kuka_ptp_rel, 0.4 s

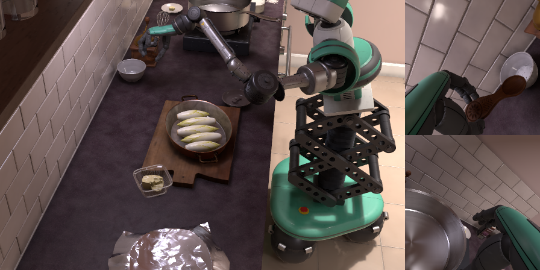R joints 127 56 -51 119 -108 113 -121, 455 -220 288, 35 -6 -93, 92 -16 36, 96, tips 15 -12 123, 21 106 124, 4 106 125, -13 107 122, -28 104 102. L joints 105 40 -57 80 42 -81 15, 725 278 155, 29 35 -89, -96 15 -26, 32, tips 15 -22 124, 24 -68 125, 6 -69 125, -10 -43 56, -22 -42 51. Torso joints 136. Camera 314 1981 1176, 10 -78 -62, -99 -15 3

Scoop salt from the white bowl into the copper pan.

R: PTP_REL {A1 0.12, A2 0.10, A3 0.09, A4 0.08, A5 0.13, A6 0.06, A7 0.02}
L: PTP_REL {A1 2.37, A2 -5.01, A3 -2.02, A4 -9.29, A5 -2.65, A6 3.32, A7 -5.26}
L: GRIP(17.3)
L: SET_thumb({thumb_x 1.4, thumb_y 0.1, thumb_z 0.0})
